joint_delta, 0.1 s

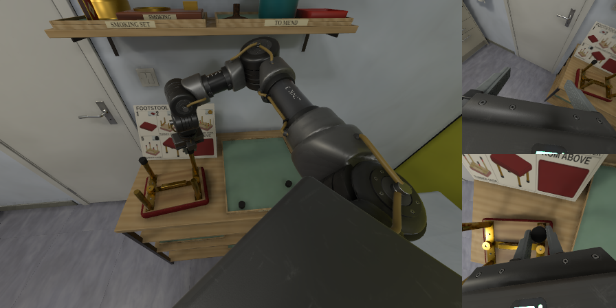R joints 105 28 -113 103 -70 -10 -4, 592 -233 1014, 33 -8 -94, -22 -98 0, 28. L joints 2 108 26 138 -55 -6 -47, 473 394 1266, 79 -17 -59, -27 -96 -9, 110. Torso joints 790. Base. Head -41 46. Camera 111 -52 1487, 52 -46 -72, -66 -76 0

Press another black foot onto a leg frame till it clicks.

R493500498499503494499472 B500500500 E500500
